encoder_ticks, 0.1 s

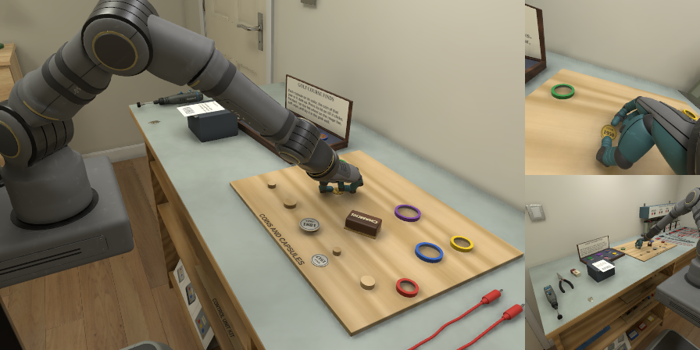R joints 46 46 27 92 38 12 -37, 595 -151 9, 16 39 -90, 92 -38 0, 12, tips 14 22 91, 15 55 92, 5 37 58. Torso joints 529. Base. Camera 145 -716 456, 37 78 -50, 90 -43 0
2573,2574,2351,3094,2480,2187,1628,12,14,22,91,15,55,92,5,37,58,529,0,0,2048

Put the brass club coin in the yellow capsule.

2568,2562,2344,3095,2480,2196,1637,0,14,24,89,16,51,90,5,37,56,529,0,0,2048
